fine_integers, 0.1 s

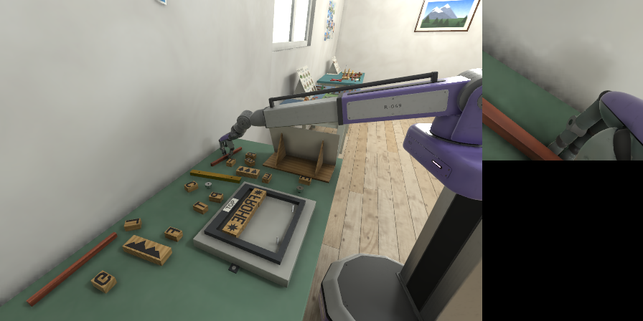R 835 -258 15, 0 0 -100, 87 -49 0, 10, tips 15 32 122, 24 56 121, 6 57 123, -9 31 78, -18 32 70. Base. Camera 609 737 536, 13 -87 -48, -99 -15 -1
83479,-25770,1514,-27149,-15796,76,995,1483,3161,12211,2375,5633,12130,602,5679,12278,-876,3140,7830,-1838,3238,7027,0,0,0

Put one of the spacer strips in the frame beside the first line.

83474,-25772,1482,-27151,-15801,74,0,1683,5261,11411,2175,4933,11930,602,4679,11878,-876,3040,7434,-1638,3138,6627,-10,-1,0
